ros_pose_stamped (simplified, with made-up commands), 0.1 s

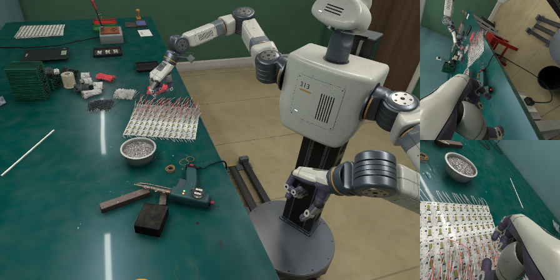R 282 -594 930, 3 -1 -100, 100 -7 3, 21, tips 17 22 107, 17 72 108, 6 43 74, -10 41 66, -21 39 60. L 517 157 1015, 29 -21 -93, 51 86 -3, 35, tips 15 -13 124, 15 -81 125, 6 -44 74, -10 -40 66, -22 -39 60. Base. Camera 1051 323 1578, -62 -51 -59, -66 75 4
right_pose: {position: {x: 0.2825, y: -0.5939, z: 0.9295}, orientation: {x: 0.732, y: 0.681, z: 0.008, w: 0.011}}
right_gripper: {position: 0.0210}
right_thumb: {thumb_x: 0.0167, thumb_y: 0.0215, thumb_z: 0.1065}
right_index: {index_x: 0.0168, index_y: 0.0717, index_z: 0.1077}
right_middle: {middle_x: 0.0064, middle_y: 0.0432, middle_z: 0.0742}
right_ring: {ring_x: -0.0099, ring_y: 0.0408, ring_z: 0.0656}
right_little: {little_x: -0.0211, little_y: 0.0394, little_z: 0.0596}
left_pose: {position: {x: 0.5170, y: 0.1567, z: 1.0153}, orientation: {x: 0.257, y: 0.950, z: -0.063, w: 0.169}}
left_gripper: {position: 0.0347}
left_thumb: {thumb_x: 0.0145, thumb_y: -0.0126, thumb_z: 0.1241}
left_index: {index_x: 0.0148, index_y: -0.0808, index_z: 0.1253}
left_middle: {middle_x: 0.0063, middle_y: -0.0439, middle_z: 0.0743}
left_ring: {ring_x: -0.0098, ring_y: -0.0401, ring_z: 0.0657}
left_little: {little_x: -0.0216, little_y: -0.0388, little_z: 0.0598}
base: {forward: 0.0000, left: 0.0000, turn_left: 0.000}

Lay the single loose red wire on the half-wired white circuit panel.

finished: true
